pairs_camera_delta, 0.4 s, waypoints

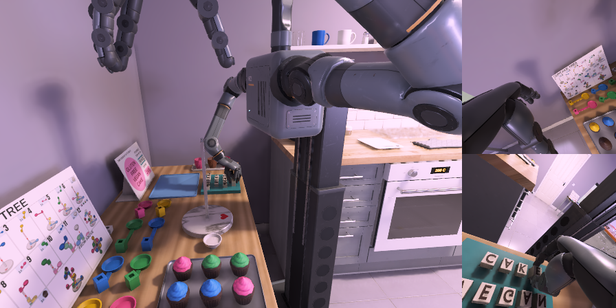R 12 136 1193, 4 95 31, 96 6 -28, 5, tips 17 32 123, 25 62 124, 6 45 63, -14 43 57. L -64 -107 261, 3 95 31, 97 -10 21, 96, tips 17 13 122, 29 -106 123, 6 -107 125, -18 -107 121. Base. Camera 549, -3 -95 -31

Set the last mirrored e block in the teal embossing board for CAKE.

R: position x=+0 y=+5 z=+2 rotation rx=+0.0 ry=+0.0 rz=+0.1 grip=-5 thumb thumb_x=+3 thumb_y=+11 thumb_z=-3 index index_x=-1 index_y=-10 index_z=-3 middle middle_x=+0 middle_y=+0 middle_z=+0 ring ring_x=+0 ring_y=+0 ring_z=+0 | L: position x=+0 y=+0 z=+0 | base forward=+0 left=+0 turn_left=+0.0
